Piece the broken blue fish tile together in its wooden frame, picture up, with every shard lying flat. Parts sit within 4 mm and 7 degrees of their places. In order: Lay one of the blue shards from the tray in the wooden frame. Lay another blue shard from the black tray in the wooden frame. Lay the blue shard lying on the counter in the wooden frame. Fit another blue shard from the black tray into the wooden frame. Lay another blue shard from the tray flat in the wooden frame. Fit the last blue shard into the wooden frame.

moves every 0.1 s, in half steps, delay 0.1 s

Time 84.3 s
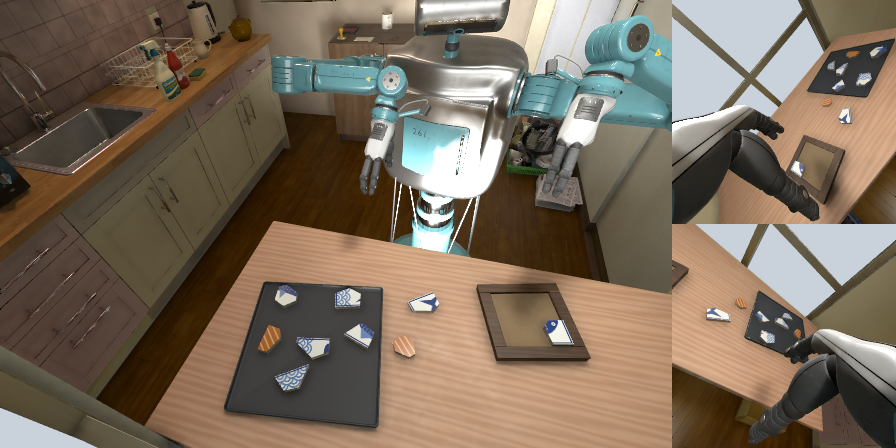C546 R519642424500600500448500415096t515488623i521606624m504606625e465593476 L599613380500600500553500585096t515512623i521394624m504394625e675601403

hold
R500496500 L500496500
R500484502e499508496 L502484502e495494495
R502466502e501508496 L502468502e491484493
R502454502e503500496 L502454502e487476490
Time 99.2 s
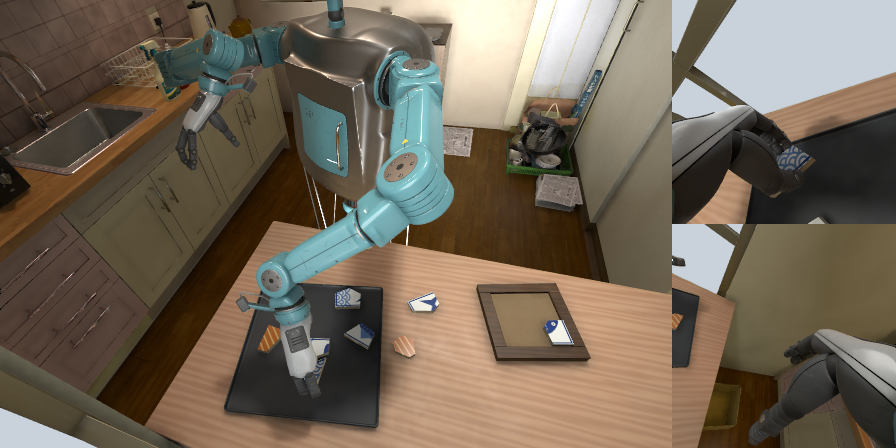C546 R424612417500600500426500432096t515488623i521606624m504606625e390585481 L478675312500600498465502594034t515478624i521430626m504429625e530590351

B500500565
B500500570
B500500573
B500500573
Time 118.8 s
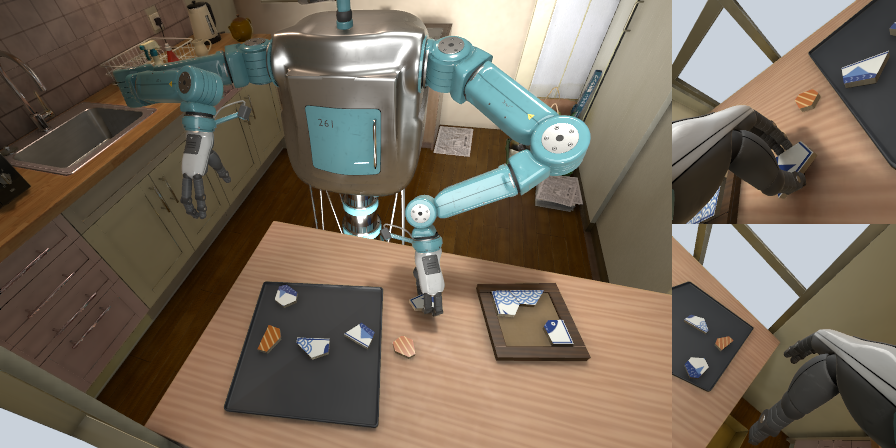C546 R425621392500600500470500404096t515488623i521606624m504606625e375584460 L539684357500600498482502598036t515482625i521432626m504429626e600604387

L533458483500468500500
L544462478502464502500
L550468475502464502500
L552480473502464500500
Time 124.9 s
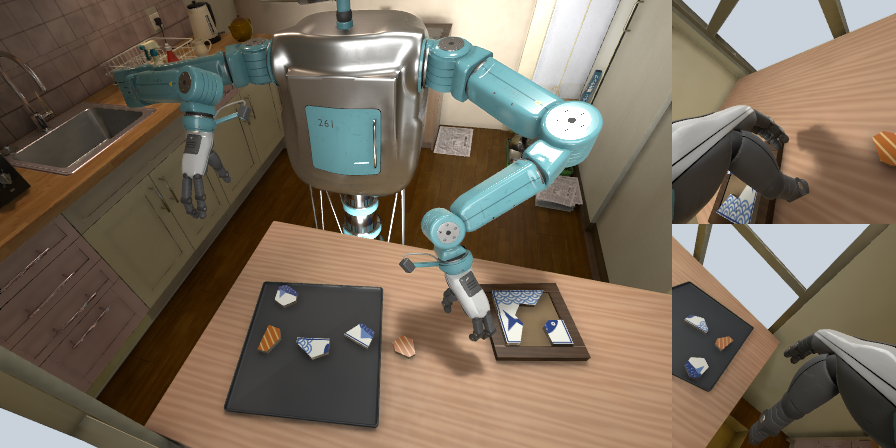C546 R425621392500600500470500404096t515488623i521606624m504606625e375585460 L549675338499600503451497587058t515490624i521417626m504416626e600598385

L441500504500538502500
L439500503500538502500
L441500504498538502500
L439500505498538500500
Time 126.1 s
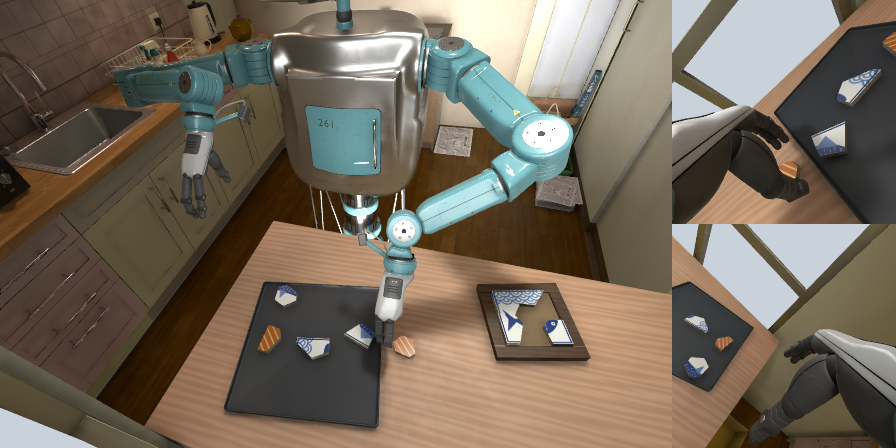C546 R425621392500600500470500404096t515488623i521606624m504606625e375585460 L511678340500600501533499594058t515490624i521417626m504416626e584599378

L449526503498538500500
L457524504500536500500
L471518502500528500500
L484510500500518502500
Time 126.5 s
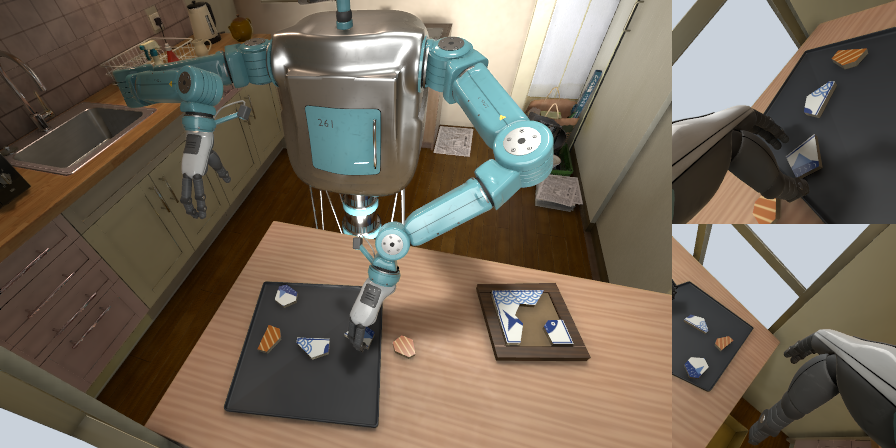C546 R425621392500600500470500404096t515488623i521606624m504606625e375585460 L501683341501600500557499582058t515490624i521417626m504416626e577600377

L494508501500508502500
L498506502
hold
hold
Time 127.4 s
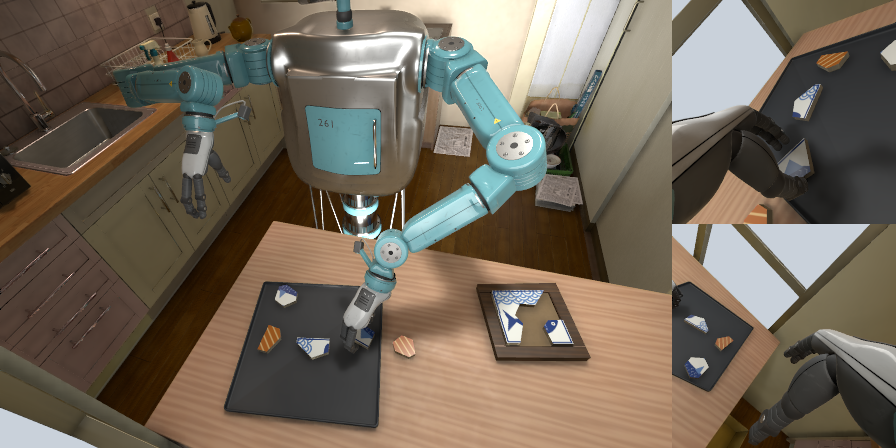C546 R425621392500600500470500404096t515488623i521606624m504606625e375585460 L499686341499600499562501579050t515486625i521421626m504421626e576603377

L500510500t500496500i500505500m500506500
L500506500t500496500i500505500m500506500
Lt500496500i500506500m500506500
Lt500501500i500501500m500503500
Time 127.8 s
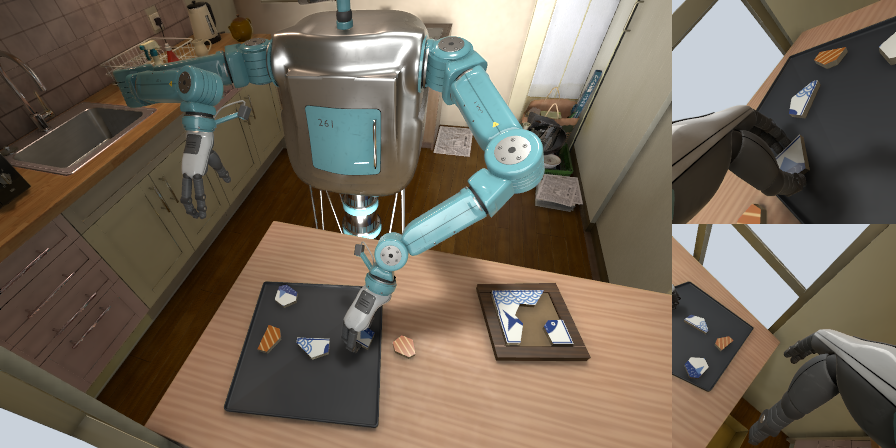C546 R425621392500600500470500404096t515488623i521606624m504606625e375585460 L499688341499600499562501579040t515483625i521427626m504428626e576604377

Lt500496499i500502499m500501499
Lt500493499i500502499
Lt500492499i500504499m500502499
hold
L500494500
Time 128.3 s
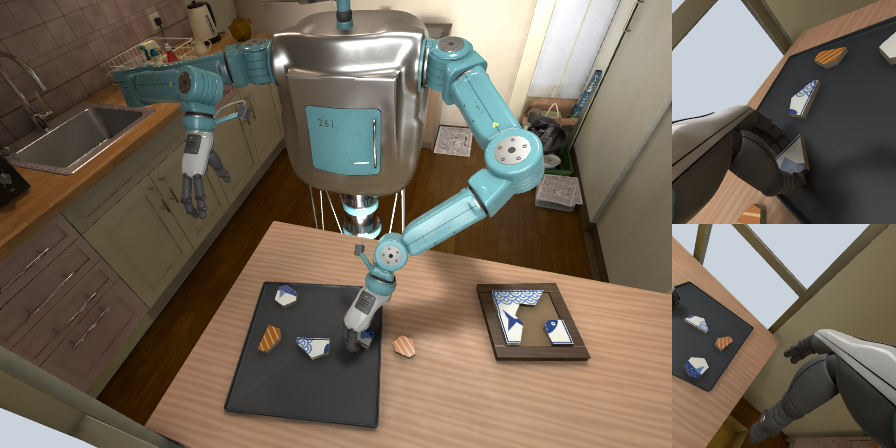C546 R425621392500600500470500404096t515488623i521606624m504606625e375585460 L499688341499600499562501579039t515482624i521427625m504428625e576604377

L502486500t501494499
L510474499500496500500
L523466497500494500500
L545462494500490500500
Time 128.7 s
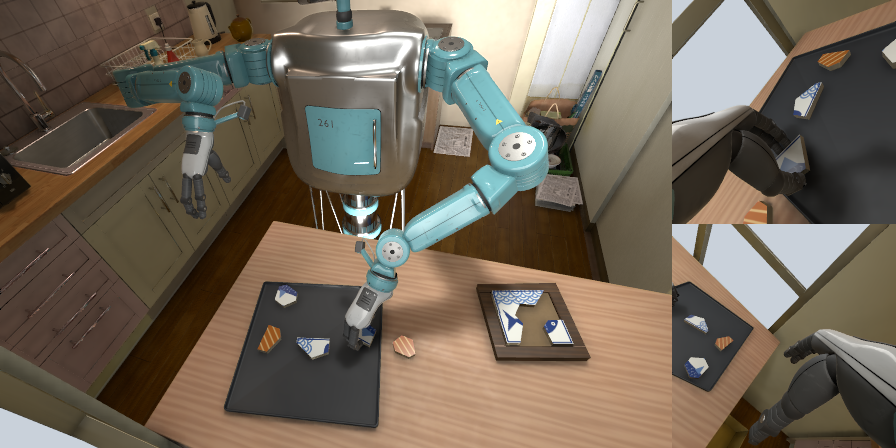C546 R425621392500600500470500404096t515488623i521606624m504606625e375585460 L503682340499600499559501581039t516482624i521427625m504428625e579601377

L570462492500486500500
L590464491500482500500
L603470489500482500500
L611480488500484500500
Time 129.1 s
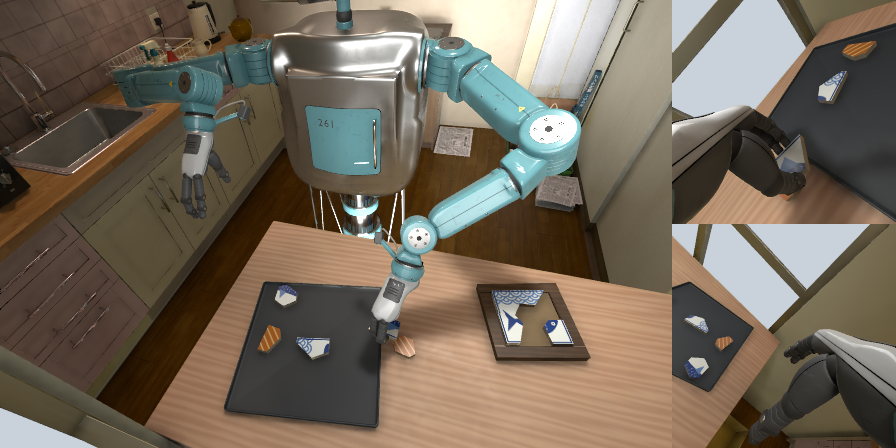C546 R425621392500600500470500404096t515488623i521606624m504606625e375585460 L519676339499600498550502587039t516482624i521427625m504428625e594596382

L611490488500484500500
L611498490500484500500e567484542
L611500488500484498500
L611500488500484498500
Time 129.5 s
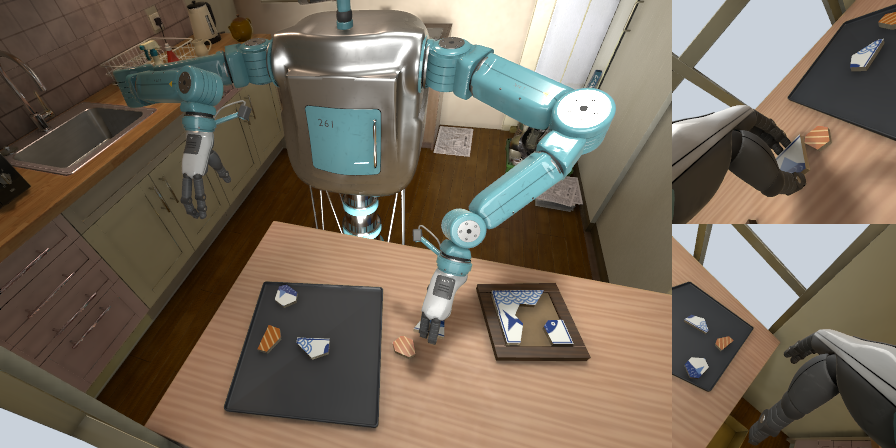C546 R425621392500600500470500404096t515488623i521606624m504606625e375585460 L543675336499600498540502592039t516482624i521427625m504428625e610593392

L611502488500482500500
L611504488500482500500
L611508488500484498500
L611510490500484498500
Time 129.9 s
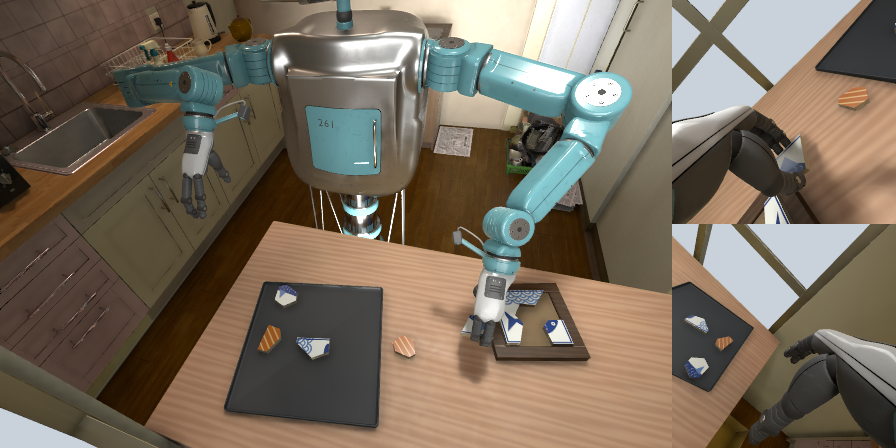C546 R425621392500600500470500404096t515488623i521606624m504606625e375585460 L566676334500600498528502596039t516482624i521427625m504428625e620592402

L609512489500484500500t499494500
L596514490500482500500
L578512491500484500500
L551508493500488500500
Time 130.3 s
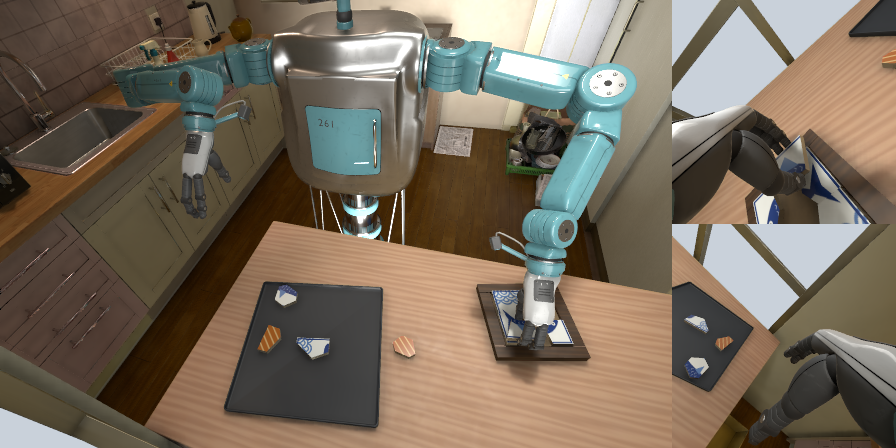C546 R425621392500600500470500404096t515488623i521606624m504606625e375585460 L588679332500600498515502599039t515482625i521428625m504428625e625592409

L533506497500492500500
L514506498
L504506501500498498500
hold
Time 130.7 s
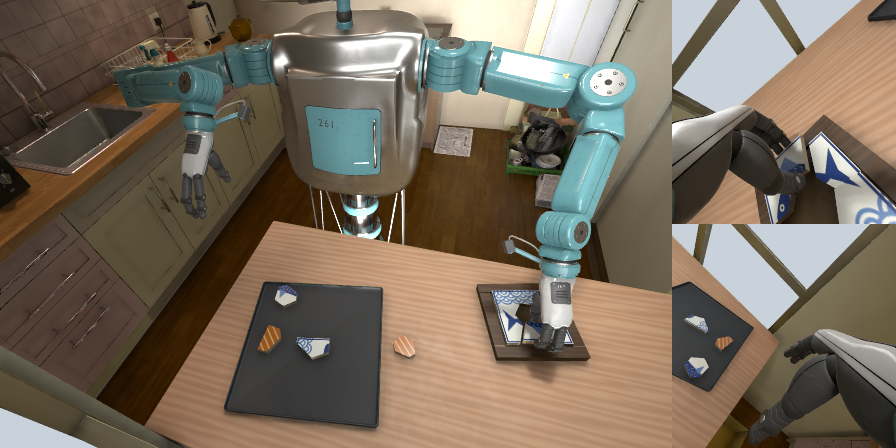C546 R425621392500600500470500404096t515488623i521606624m504606625e375585460 L591680332500600498512502599039t515482625i521428625m504428625e625593410

hold
hold
L500502500498500500500
L500506500496498501500
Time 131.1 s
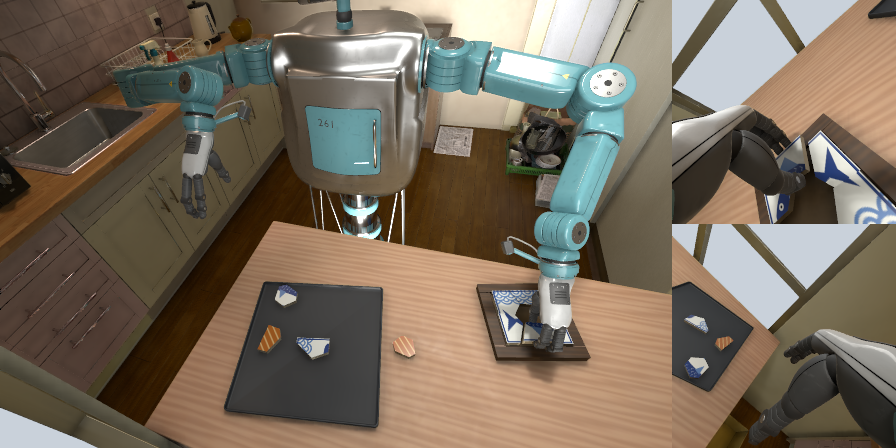C546 R425621392500600500470500404096t515488623i521606624m504606625e375585460 L591681332501600498512502599039t515482625i521428625m504428625e625593410

L500512500
L500514502498500500500
L501510506t501494499
L503506508
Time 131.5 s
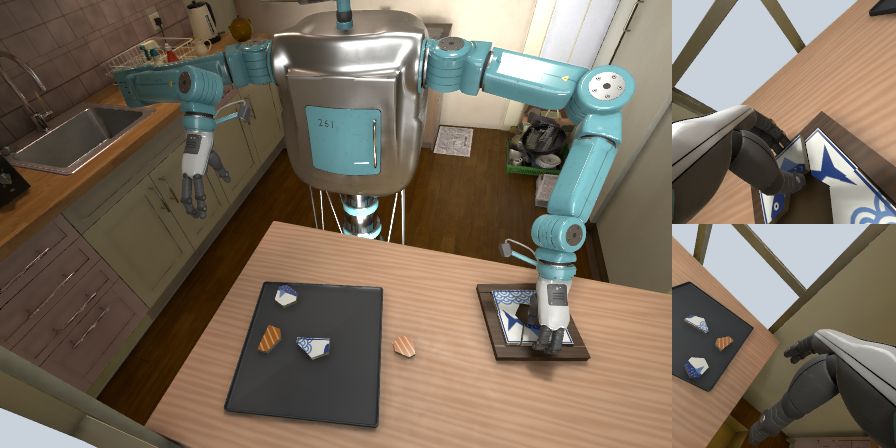C546 R425621392500600500470500404096t515488623i521606624m504606625e375585460 L591683332500600496512504599039t515482625i521428625m504428625e625594409

L503506508
L499506504
L498506498
L499506496
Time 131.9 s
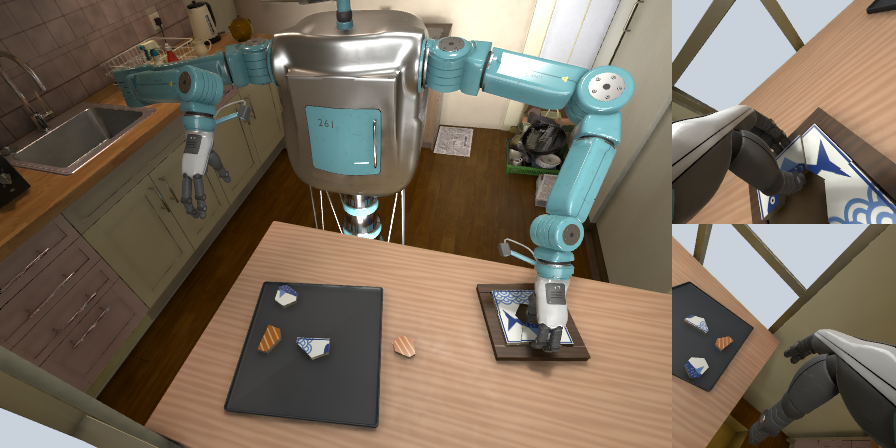C546 R425621392500600500470500404096t515488623i521606624m504606625e375585460 L591684333500600496512504599039t515482625i521428625m504428625e625594409

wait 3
Lt500497500i500502500m500501500
Lt500499500i500501500m500501500
Lt500501500i500499500m500499500
Lt500502500i500498500m500498500
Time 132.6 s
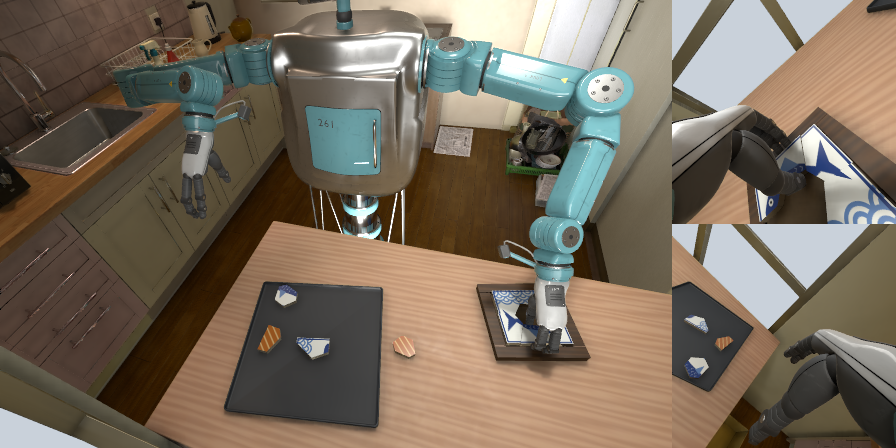C546 R425621392500600500470500404096t515488623i521606624m504606625e375585460 L591685333500600496512504599040t515483625i521427625m504428626e625594409

Lt500502500i500497500m500497500
Lt500503500i500497500m500497500
Lt500507500i500492500m500490500
Lt500507500i500491500m500489500
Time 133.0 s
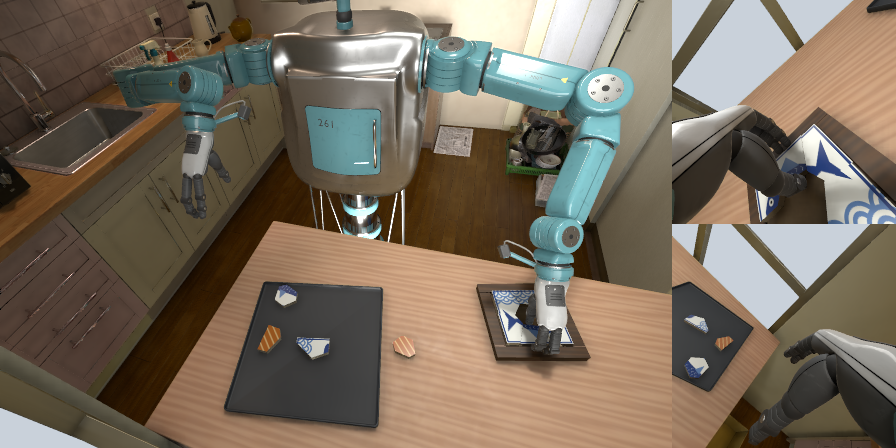C546 R425621392500600500470500404096t515488623i521606624m504606625e375585460 L591685333500600496511504599047t515486625i521424625m504424626e625594409

hold
Li500496500
hold
hold
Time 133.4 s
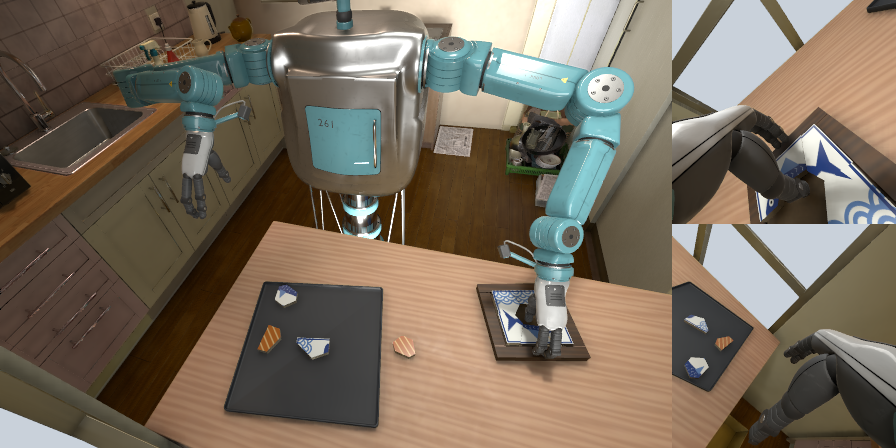C546 R425621392500600500470500404096t515488623i521606624m504606625e375585460 L591685333500600496511504599062t515492625i521415625m504414626e625594409

L500498500
L500496502
L502492502
L500490502
L494486501
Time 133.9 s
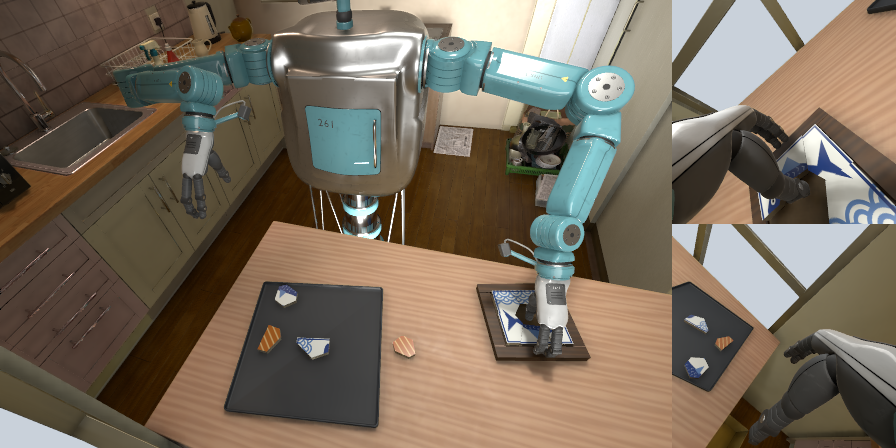C546 R425621392500600500470500404096t515488623i521606624m504606625e375585460 L592683333500600496511504599062t515492625i521415625m504414626e625594410

L482480499500498500500
L464476499500496500500
L441476502502496500500e487490478
L419476500502496500500e478496469
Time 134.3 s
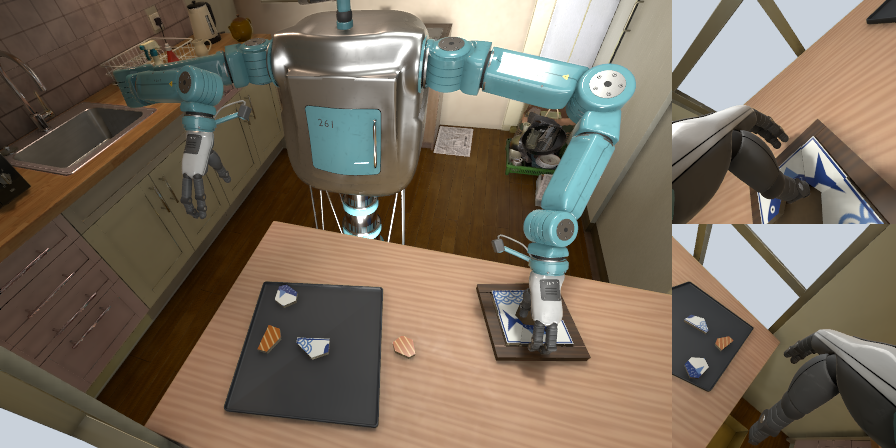C546 R425621392500600500470500404096t515488623i521606624m504606625e375585460 L584679334500600497509503600062t515492625i521415625m504414626e624593408

L401478500500494500500e468502457
L391486502502494500500e455504445
L387490502500496500500
L387496502500496500500
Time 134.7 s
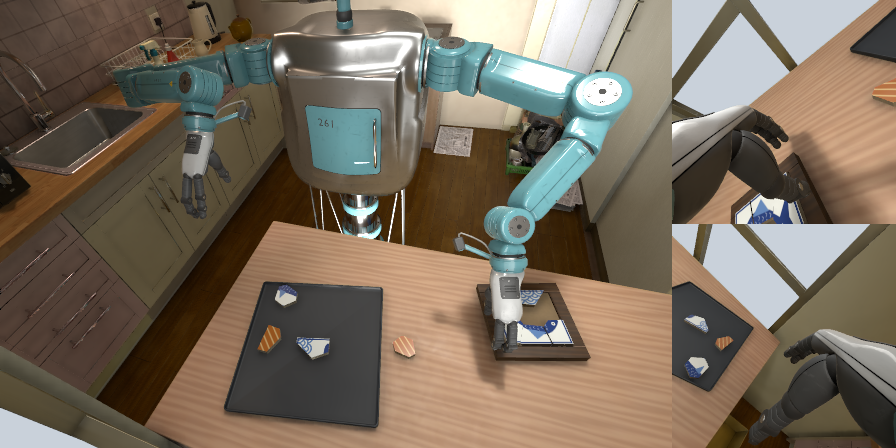C546 R425621392500600500470500404096t515488623i521606624m504606625e375585460 L562675333500600497506503600062t515492625i521415625m504414626e616593398

L387500502502496500500
L387502502502494500500
L387500502500494500500
L387500502500496500500e412510451
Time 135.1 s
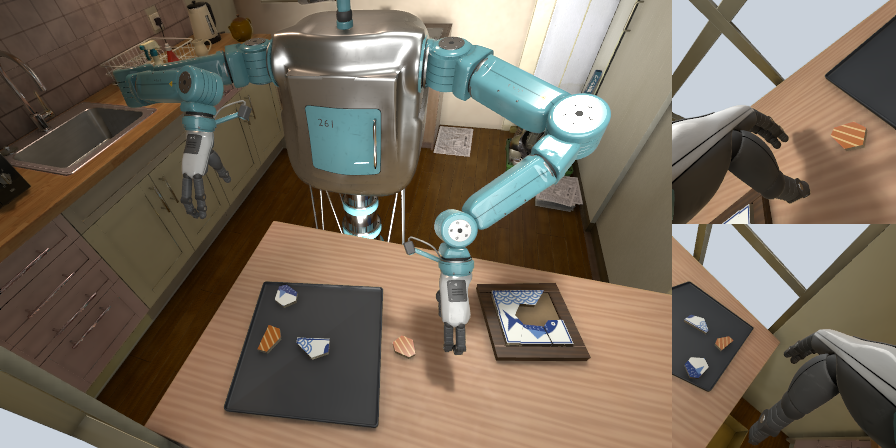C546 R425621392500600500470500404096t515488623i521606624m504606625e375584460 L538675334501600498501502600062t515492625i521415625m504414626e600597385

L389500502502496500500e405508456
L389500500502494500500
L387502502500494500500
L387506502500496500500
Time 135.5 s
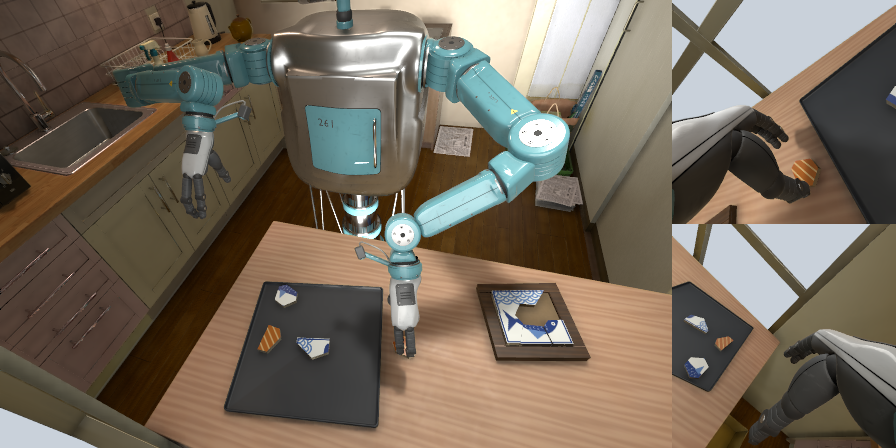C546 R425621392500600500470500404096t515488623i521606624m504606625e375584460 L514675334501600499498501600062t515492625i521415625m504414626e579599377

L387512502500496500500
L389518502500494502500
L389524502
L397526501500496500500
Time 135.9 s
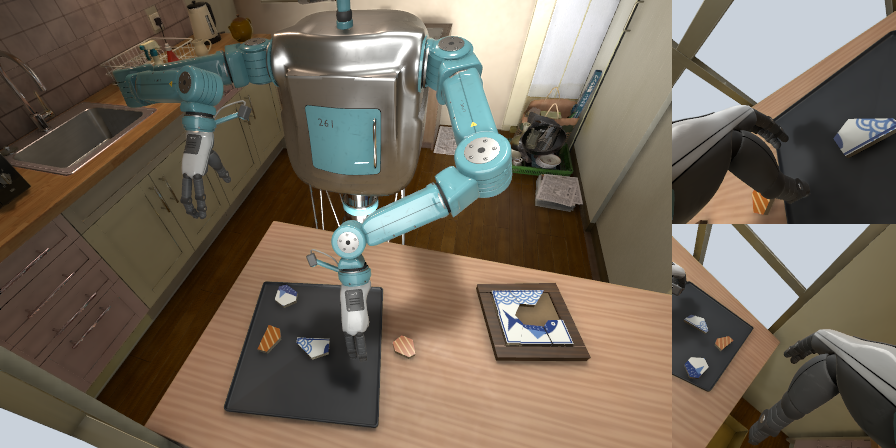C546 R425621392500600500470500404096t515488623i521606624m504606625e375584460 L490679334500600499494501600062t515492625i521415625m504414626e555605376

L411526501500496500500
L433520500500496502500
L458514500500496502500
L478510501
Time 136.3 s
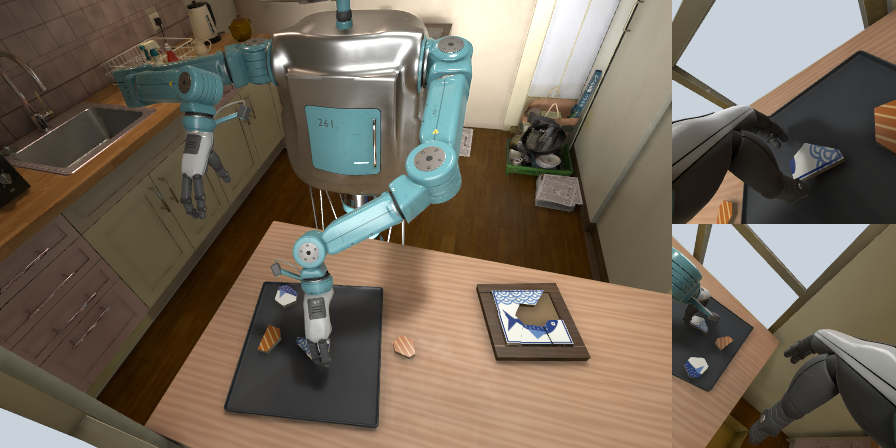C546 R425621392500600500470500404096t515488623i521606624m504606625e375584460 L475684334500600500491500600062t515492625i521415625m504414626e538609381

L492508501
hold
hold
hold
hold
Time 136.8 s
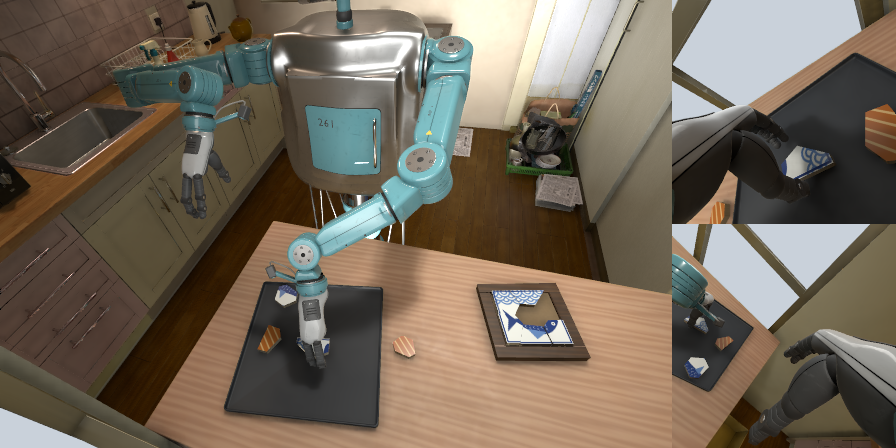C546 R425621392500600500470500404096t515488623i521606624m504606625e375584460 L474684334500600500491500600062t515492625i521415625m504414626e537610382

L500508500498500500500t500498500i500503500m501503500
L498516500t500496500i500505500m501505500
L498518502498500500500t500496500i500505500m500505500
L498514500t500496500i500505500m500505500
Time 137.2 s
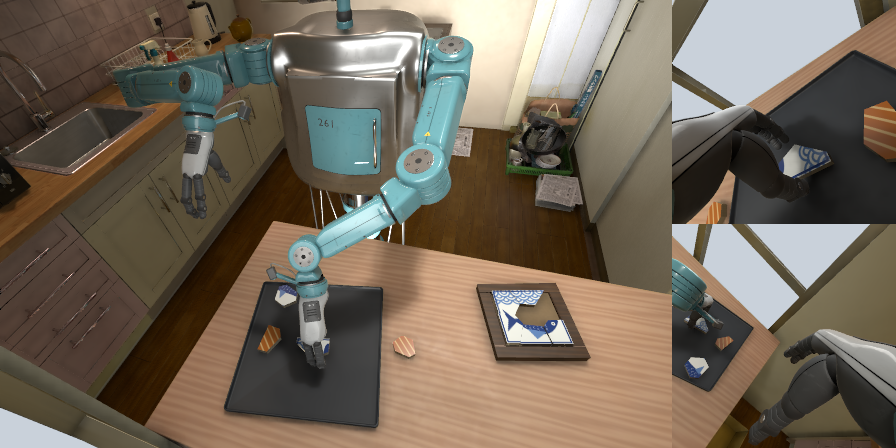C546 R425621392500600500470500404096t515488623i521606624m504606625e375584460 L474687334500600499491501600055t515489625i521419625m504419626e536611382

L498510500498500500500t500496500i500505500m500506500
L500506500i500505500m500506500
Lt500496500i500505500m500506500
Lt500496500i500505500m500506500
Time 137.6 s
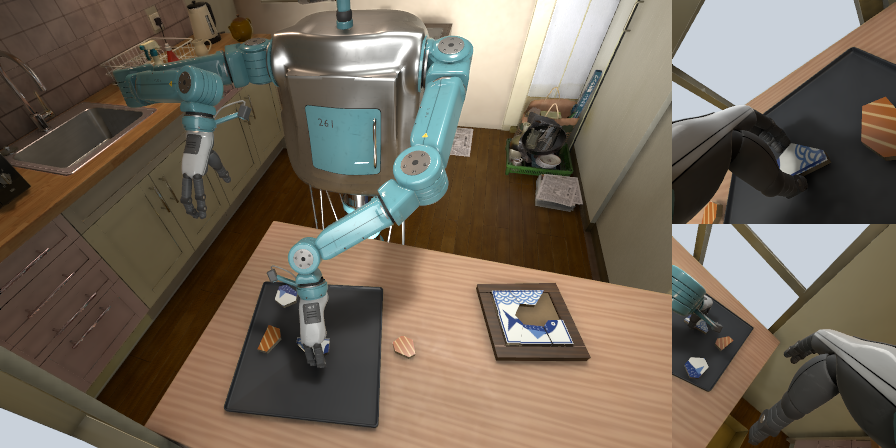C546 R425621392500600500470500404096t515488623i521606624m504606625e375584460 L474688334500600498491502600043t515484625i521426625m504427626e535612383

L500500500t500496500i500505500m500506500
Lt500495500i500505500m500506500
Lt500500499i500500499m500506500
Lt500497499i500502499m500501499
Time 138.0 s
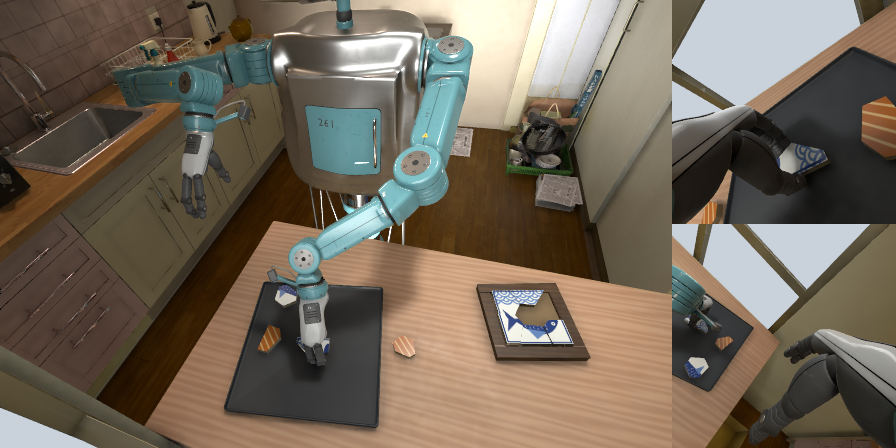C546 R425621392500600500470500404096t515488623i521606624m504606625e375584460 L474688334500600498491502600038t515484625i521428626m504432626e535612383

Lt501492499i500504499m500501499
hold
L500494500m500502499
L500486500t500494499
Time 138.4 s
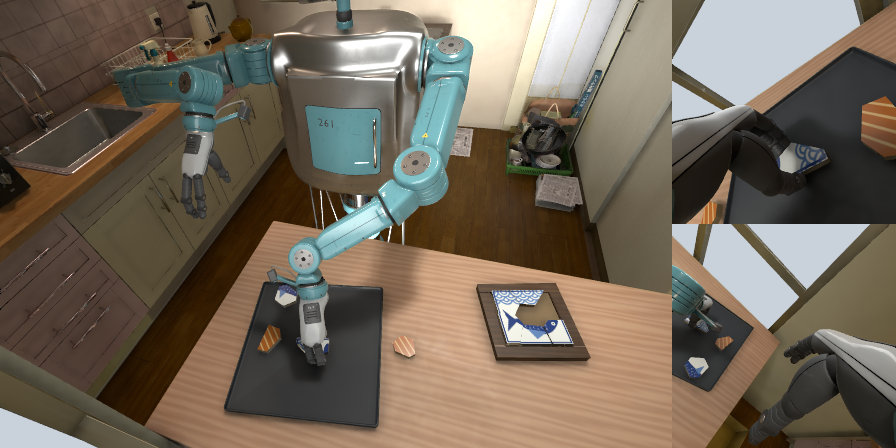C546 R425621392500600500470500404096t515488623i521606624m504606625e375584460 L474688334500600498491502600037t515482624i521428625m504431626e535612383

L504474501500492500500
L510466501500484500500
L518462503500474500500
L525462506500464500500
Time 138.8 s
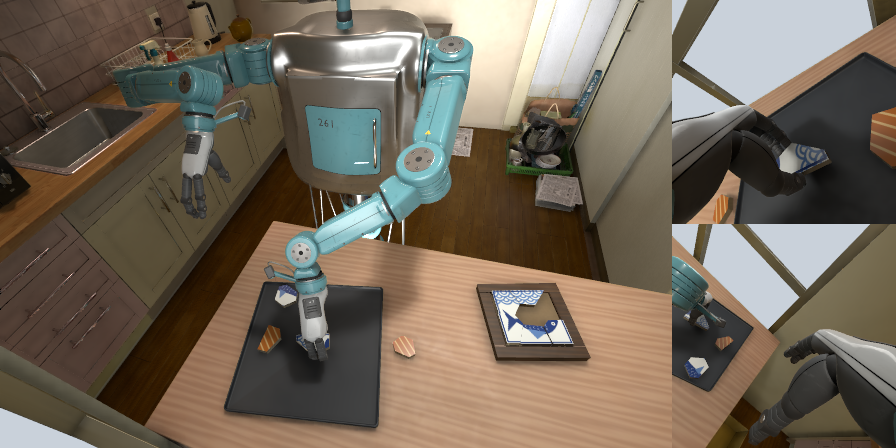C546 R425621392500600500470500404096t515488623i521606624m504606625e375584460 L476682334500600498480502598037t515482624i521428625m504431625e537608381

L533466507502460500500
L537470507502460500500
L539480508500460500500
L539490508500462500500
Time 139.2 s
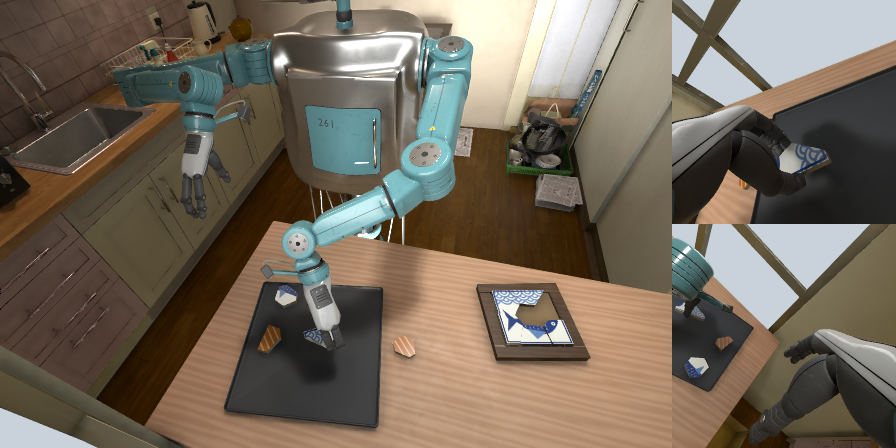C546 R425621392500600500470500404096t515488623i521606624m504606625e375584460 L483675336500600498452502588037t515482624i521429625m504431625e538606380

L541498508500462500500
L541500508500460500500
L539500508500460500500
L540500506500460498500
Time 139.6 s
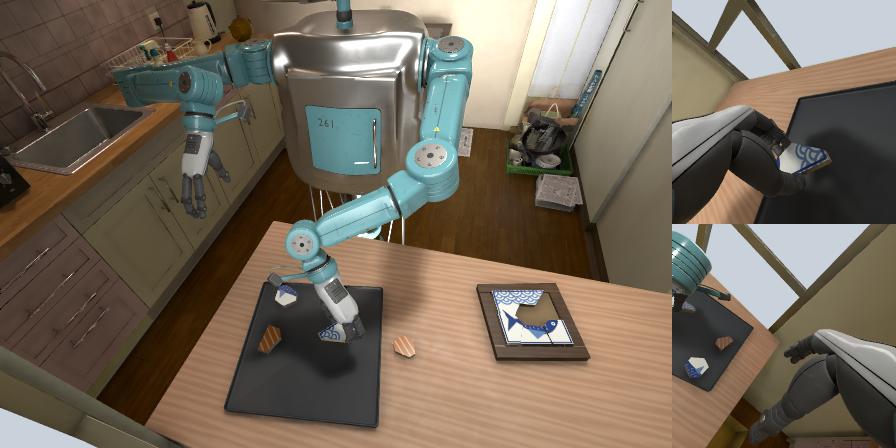C546 R425621392500600500470500404096t515488623i521606624m504606625e375584460 L492675338500600498429501571037t515482624i521429625m504431625e540607380

L540500506500462498500
L539500508502462500500
L539500508500460500500
L540500506500460500500
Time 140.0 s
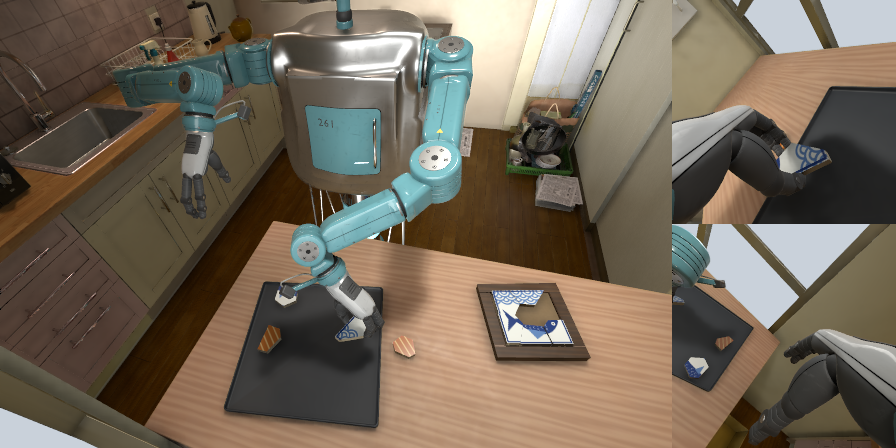C546 R425621392500600500470500404096t515488623i521606624m504606625e375584460 L501675339501600499412501547037t515482624i521429625m504431625e542608380

L538500505500462500500
L540500506500462500500
L540498506500460500500e513492494
L540498506500460500500e511482492
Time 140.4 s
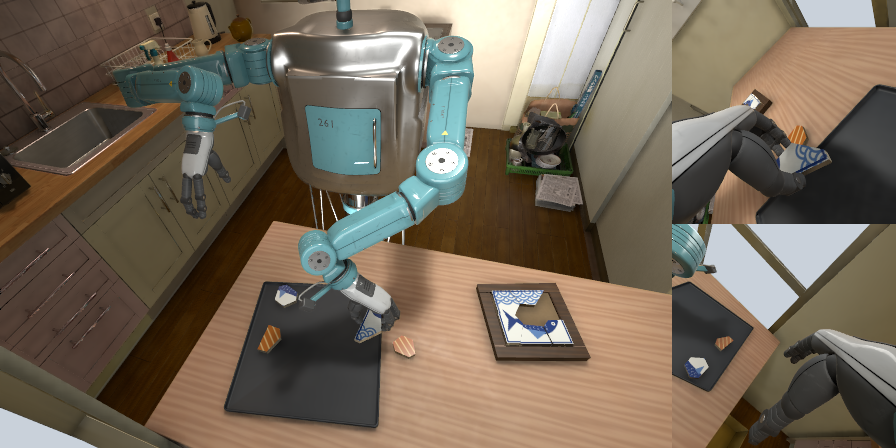C546 R425621392500600500470500404096t515488623i521606624m504606625e375585460 L510675341501600499401501517037t515482624i521429625m504431625e545609379

L540498506500462500500e513482492
L540500506500462500500e513486492
L540500506500460500500e513488492
L540500506500460500500e515488492
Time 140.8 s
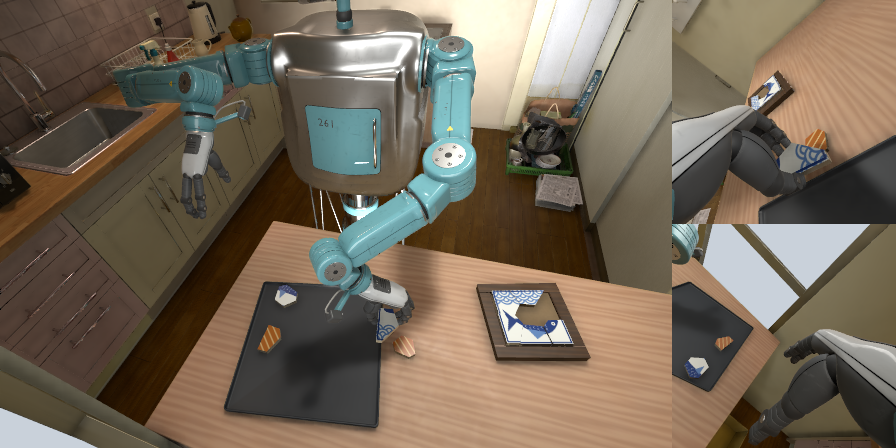C546 R425621392500600500470500404096t515488623i521606624m504606625e375585460 L518675342501600499401501488037t515482624i521429625m504431625e548605377

L540498504502462500500e517484492
L540498504500462500500e517480492
L540500506500460500500e519484493
L540500506500460500500
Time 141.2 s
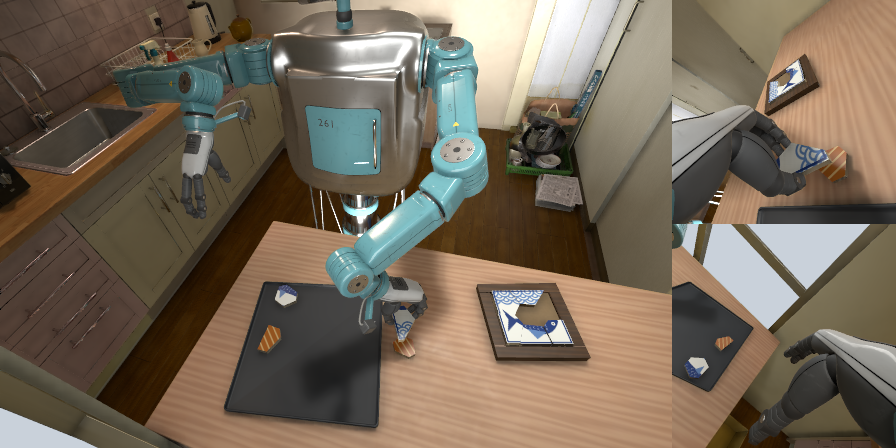C546 R425621392500600500470500404096t515488623i521606624m504606625e375584460 L526675343501600499408501460037t515482624i521429625m504431625e552602376

L540500504500462500500
L540498504500462500500
L540500506500462498500
L538500505500460500500
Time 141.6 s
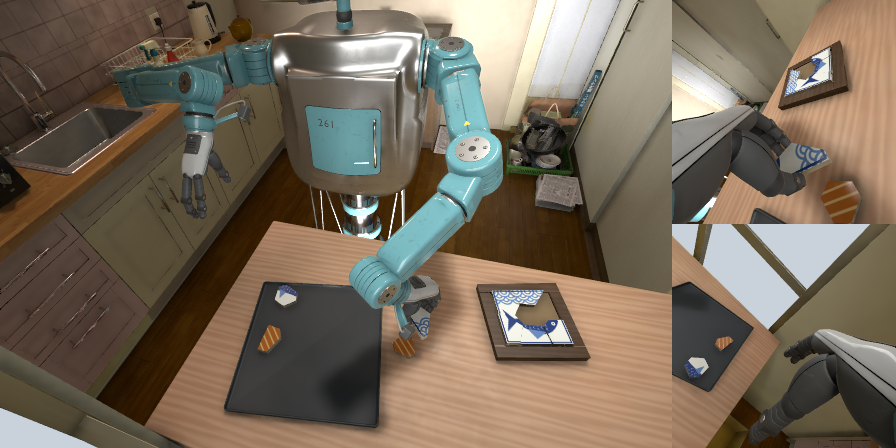C546 R425621392500600500470500404096t515488623i521606624m504606625e375585460 L534675344502600499421501438037t515482624i521429625m504431625e559602375

L538500503500460500500
L540498504500462500500
L540500504500462500500
L540500504500460500500
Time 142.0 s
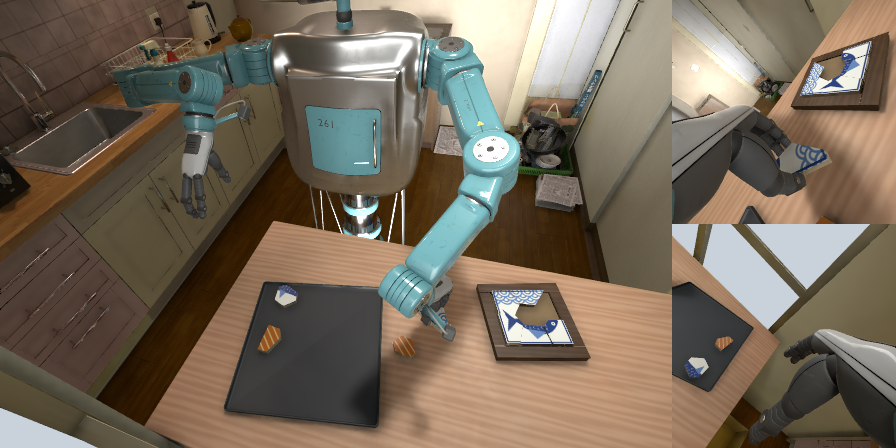C546 R425621392500600500470500404096t515488623i521606624m504606625e375585460 L543675345502600500445501416037t515482624i521429625m504431625e567603376

L538500503500460500500
L538500503500462500500
L538498503500462500500
L540498504500462500500
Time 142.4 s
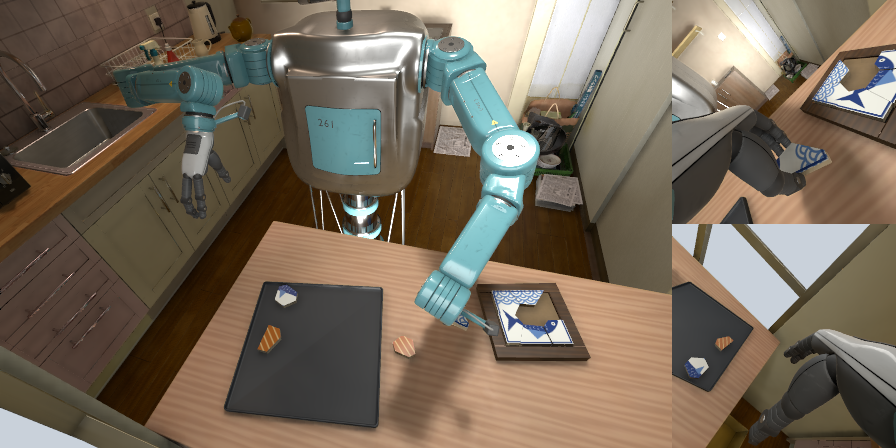C546 R425621392500600500470500404096t515488623i521606624m504606625e375585460 L550675346502600500468501405037t515482624i521429625m504431625e575604377

L540500504500462500500
L540500504500460500500
L538500501500460500500
L538498501500462500500
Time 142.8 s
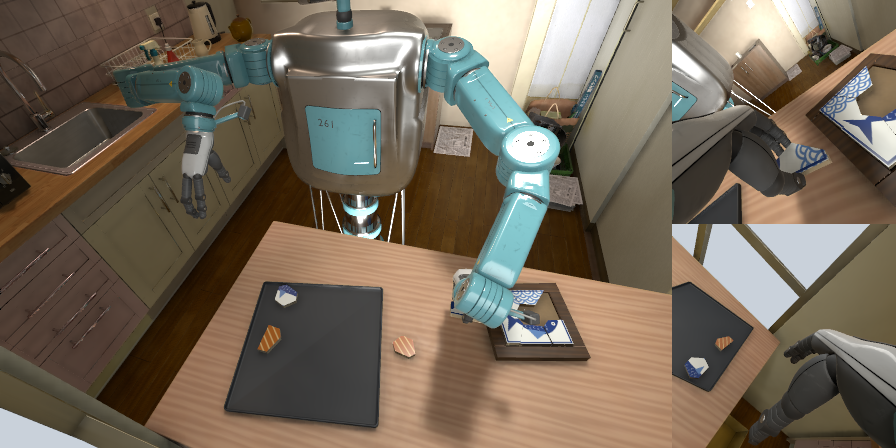C546 R425621392500600500470500404096t515488623i521606624m504606625e375585460 L560675347502600501500501400037t515482624i521429625m504431625e583604379

L540500502498462498500
L540500504498460500500
L538500503500460500500
L538500501500462500500
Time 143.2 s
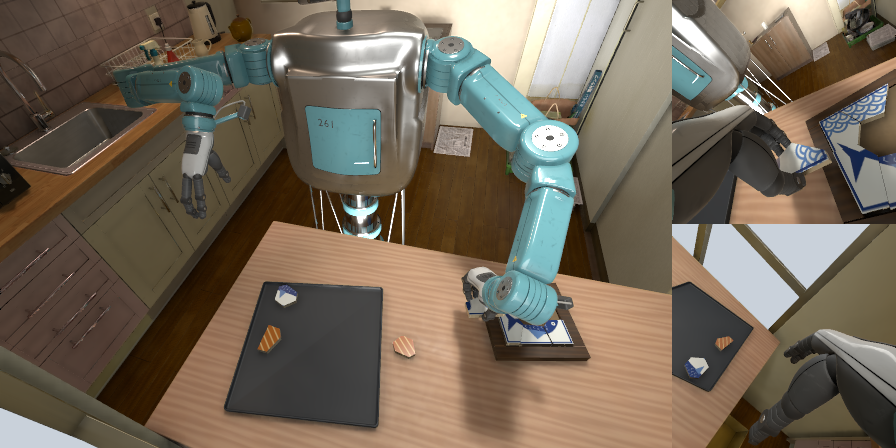C546 R425621392500600500470500404096t515488623i521606624m504606625e375585460 L567675347502600501525500403037t515482624i521429625m504431625e592604383

L538498501500462500500
L538498501498460500500
L540500502498460500500
L540500502500462500500
